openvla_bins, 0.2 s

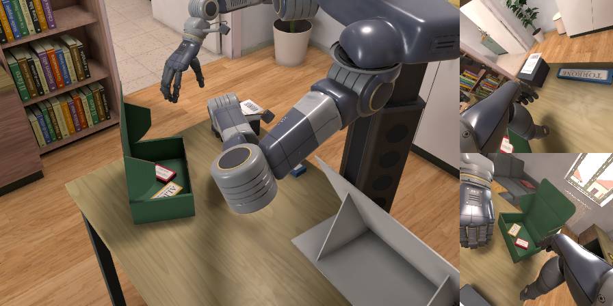R -122 -179 1292, 7 84 53, -65 45 -61, 96, tips 15 -11 123, 21 104 125, 3 104 125, -12 105 122, -28 103 103. L 8 -13 1232, 1 76 65, -2 65 -76, 62, tips 15 -8 125, 21 -85 126, 4 -85 126, -12 -86 122, -28 -88 109. Base. Camera 903, -1 -76 -65

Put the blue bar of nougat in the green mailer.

128 128 128 128 128 128 255 128 128 128 128 128 128 128 128 128 128 128 128 128 128 128 159 126 144 129 162 157 164 128 128 128 128 128 128 128 128 128 128 128 128 128 128 128 128 128 128
